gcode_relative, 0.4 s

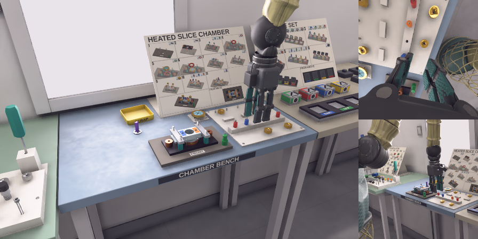R 438 -425 80, 0 1 -100, -76 65 0, 36. Base. Camera 298 285 440, 44 -76 -48, -87 -49 -2

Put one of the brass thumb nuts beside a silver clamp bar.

G91 G1 X-29.9 Y-27.9 Z-24.0 A0.0 B-0.1 C-0.5 S36.3
